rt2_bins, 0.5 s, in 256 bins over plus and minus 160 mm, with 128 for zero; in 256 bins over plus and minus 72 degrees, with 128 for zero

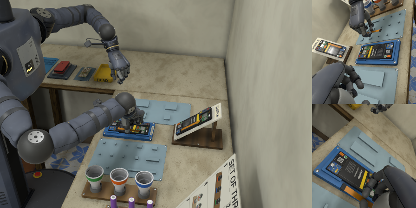R 508 -66 858, 1 0 -100, 5 100 0, 0, tips 18 36 106, 19 55 108, 6 45 65, -10 42 58, -21 41 52. L 404 188 921, 0 0 -100, -67 75 0, 12, tips 17 -28 106, 17 -66 108, 6 -43 74, -10 -40 66, -21 -39 60. Base. Camera 714 -1049 1644, -9 83 -55, 99 13 3

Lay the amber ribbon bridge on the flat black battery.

0 111 164 105 128 128 127 255 128 128 128 128 128 128 128 128 128 128 128 128 128 128 128 128 128 128 128 128 128 222 128 128 128 128 128 128 128 128 128 128 128 128 128 128 128 128 128 128
